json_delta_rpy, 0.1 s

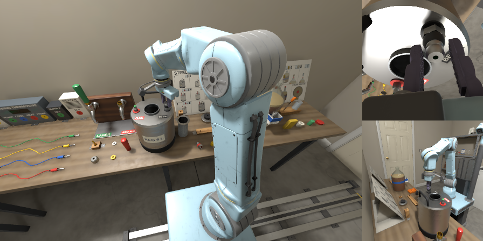R 488 156 269, 0 0 -100, -82 -57 0, 28. Camera 18 170 633, 67 -13 -73, -19 -98 0

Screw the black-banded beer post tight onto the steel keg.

{"arm": {"position": {"x": -2.3, "y": 0.9, "z": 0.1}, "rotation": {"roll": 0.1, "pitch": 0.0, "yaw": 11.4}}}
